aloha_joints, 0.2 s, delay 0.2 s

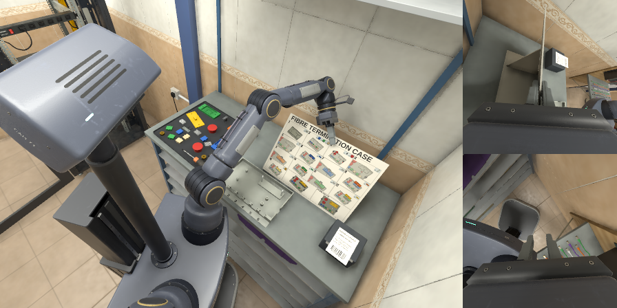R joints -10 1 9 129 -22 59 3, 291 -170 180, 0 0 -100, 50 -87 0, 26. L joints 51 40 4 42 30 98 -65, 491 537 245, 38 -64 -66, -41 -76 50, 7. Torso joints 574. Base. Camera 237 -189 902, -14 64 -76, 97 25 2
[0.889, 0.699, 0.078, 0.729, 0.524, 1.715, -1.131, 0.06, -0.181, 0.014, 0.164, 2.251, -0.383, 1.034, 0.052, 0.23, 0.574, 0.000, 0.000, 0.000]

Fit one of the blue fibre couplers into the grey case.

[0.889, 0.699, 0.078, 0.728, 0.524, 1.716, -1.130, 0.42, -0.181, 0.014, 0.164, 2.251, -0.383, 1.035, 0.051, 0.23, 0.574, 0.000, 0.000, 0.000]
